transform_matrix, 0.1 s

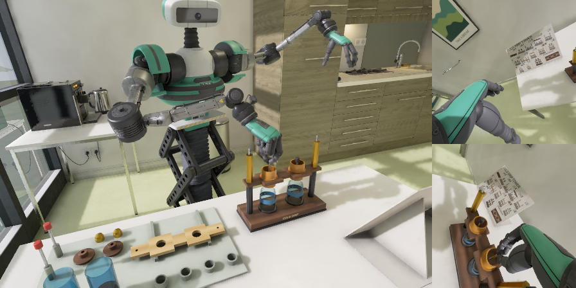R 499 -46 965, 4 4 -100, 94 34 5, 5, tips 14 35 124, 24 55 126, 6 54 125, -10 43 56, -22 41 51. L 410 489 1205, 0 0 -100, -100 1 0, 96, tips 15 12 123, 21 -106 124, 4 -106 125, -13 -107 122, -28 -104 102. Base. Camera 952 -597 1309, -74 55 -38, 62 79 -5
right matrix: -0.341 0.939 0.041 0.499 0.940 0.340 0.036 -0.046 0.020 0.051 -0.998 0.965; gripper: 0.005; thumb: 0.014 0.035 0.124; index: 0.024 0.055 0.126; middle: 0.006 0.054 0.125; ring: -0.010 0.043 0.056; little: -0.022 0.041 0.051
left matrix: -0.008 -1.000 -0.005 0.410 -1.000 0.008 0.000 0.489 0.000 0.005 -1.000 1.205; gripper: 0.096; thumb: 0.015 0.012 0.123; index: 0.021 -0.106 0.124; middle: 0.004 -0.106 0.125; ring: -0.013 -0.107 0.122; little: -0.028 -0.104 0.102
base: 0.000 0.000 0.000

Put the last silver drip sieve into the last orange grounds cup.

right matrix: -0.341 0.939 0.041 0.498 0.940 0.340 0.037 -0.047 0.021 0.051 -0.998 0.958; gripper: 0.000; thumb: 0.017 0.046 0.121; index: 0.021 0.045 0.122; middle: 0.006 0.052 0.124; ring: -0.011 0.043 0.056; little: -0.021 0.041 0.051
